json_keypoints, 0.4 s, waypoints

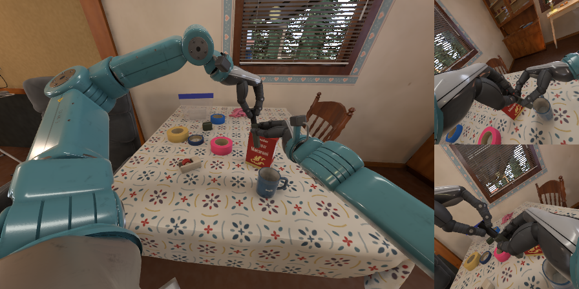R 551 297 279, -14 96 -26, 99 16 5, 11, tips 15 32 124, 20 57 125, 5 58 126. L 540 314 329, 16 -24 -96, -97 14 -20, 6, tips 15 -35 124, 23 -54 125, 5 -58 125. Camera 197 68 481, 54 64 -54, 77 -64 0
{"right": {"points": [567.7, 182.5, 309.2, 536.0, 294.9, 277.8, 566.4, 299.7, 279.3], "thumb": [15.0, 31.7, 124.2], "index": [20.4, 56.8, 125.1], "middle": [4.6, 58.3, 125.8]}, "left": {"points": [520.5, 342.5, 444.4, 527.6, 316.1, 326.9, 552.7, 312.4, 332.1], "thumb": [14.5, -34.9, 124.0], "index": [22.8, -53.7, 124.5], "middle": [5.0, -58.1, 124.6]}}

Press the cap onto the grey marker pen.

{"right": {"points": [567.5, 182.6, 309.7, 541.1, 295.9, 278.7, 560.8, 299.0, 279.6], "thumb": [19.9, 52.7, 117.2], "index": [19.7, 39.8, 117.8], "middle": [4.7, 56.0, 124.9]}, "left": {"points": [521.6, 339.5, 433.7, 531.4, 312.7, 316.7, 550.8, 309.9, 320.7], "thumb": [15.9, -58.3, 114.8], "index": [20.8, -44.5, 120.5], "middle": [5.1, -42.8, 116.7]}}
